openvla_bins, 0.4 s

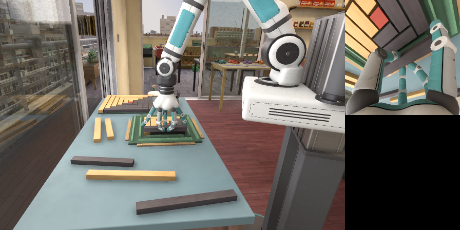R -29 51 889, -3 94 35, 11 35 -93, 25, tips 0 -21 146, 89 -29 145, 11 16 145, -12 16 145, -95 -31 143. Base. Camera 424, 3 -93 -36

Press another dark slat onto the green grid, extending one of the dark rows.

127 138 133 128 127 127 16 128 129 127 128 128 128 129 128 128 127 128 128 128 128 128 128 128 128
